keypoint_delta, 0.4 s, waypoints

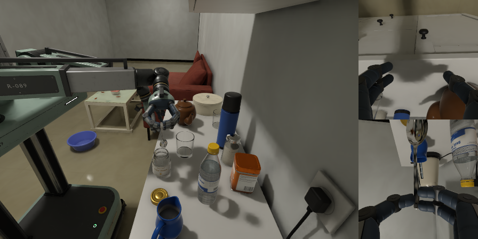R -46 273 441, 10 40 -91, 99 2 12, 3, tips 0 -13 130, 12 7 131, -12 7 130. L -100 452 762, 35 93 -5, 15 0 99, 84, tips 0 51 145, 12 -50 147, -12 -50 147. Camera 499, 1 48 88, 100 -2 0

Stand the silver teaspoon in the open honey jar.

R488512506507486495498485494t500504498i500499499m500498499 L500500500501500504499500496t500500500i500500500m500500500
